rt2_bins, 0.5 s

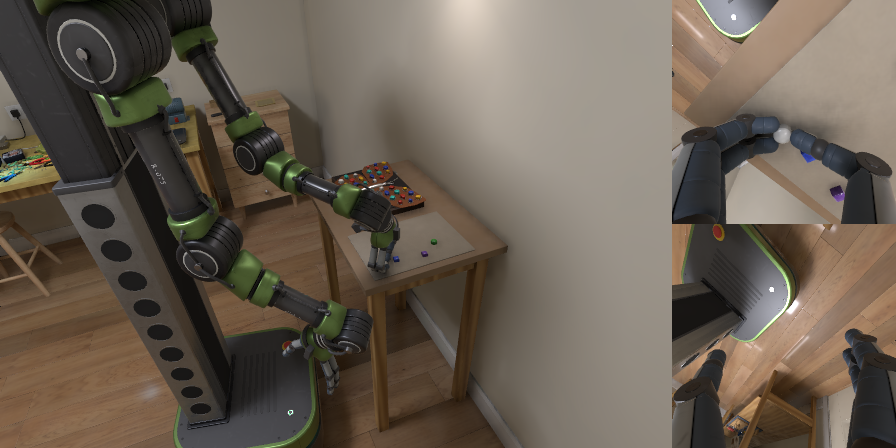R 257 -248 631, -29 8 -95, 73 -63 -28, 126, tips 0 -75 146, 12 74 147, -12 74 147. L 494 -75 783, 0 0 -100, 59 81 0, 10, tips 0 15 128, 12 -13 130, -12 -12 130. Base. Camera 329 -868 1505, 5 81 -58, 99 -12 -9

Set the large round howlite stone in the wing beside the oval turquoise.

0 128 128 128 128 128 128 0 128 128 128 128 128 128 128 128 128 127 134 142 128 128 128 241 128 128 128 128 128 128 128 128 128 128 128 128
